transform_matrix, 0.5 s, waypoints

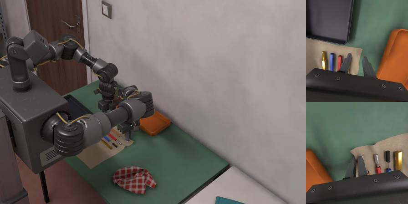R 540 -43 793, 1 0 -100, -100 5 -1, 8. L 543 118 832, 0 0 -100, 100 -5 0, 33. Base. Camera -439 -1146 2182, 57 55 -61, 72 -69 5
right matrix: -0.049 -0.999 0.006 0.540 -0.999 0.049 0.000 -0.043 0.000 -0.006 -1.000 0.793; gripper: 0.008
left matrix: 0.055 0.999 0.002 0.543 0.999 -0.055 0.003 0.118 0.003 0.002 -1.000 0.832; gripper: 0.033
base: 0.000 0.000 0.000

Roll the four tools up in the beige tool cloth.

right matrix: -0.049 -0.999 0.005 0.540 -0.999 0.049 -0.003 -0.044 0.003 -0.005 -1.000 0.791
left matrix: 0.055 0.999 0.001 0.548 0.998 -0.055 0.003 0.117 0.003 0.001 -1.000 0.802
